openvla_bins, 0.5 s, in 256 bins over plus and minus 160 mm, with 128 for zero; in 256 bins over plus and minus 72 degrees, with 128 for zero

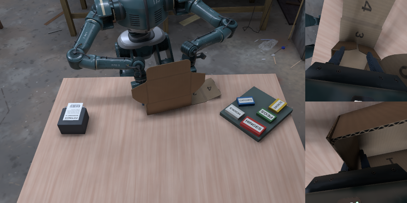R -34 3 1503, 16 88 44, 97 -23 12, 22. L 180 -100 1504, 6 69 72, 25 69 -68, 67. Base. Camera 1896, -6 -69 -72

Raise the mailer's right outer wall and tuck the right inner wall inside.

128 128 128 128 128 128 20 128 128 128 128 128 128 156 128 128 128
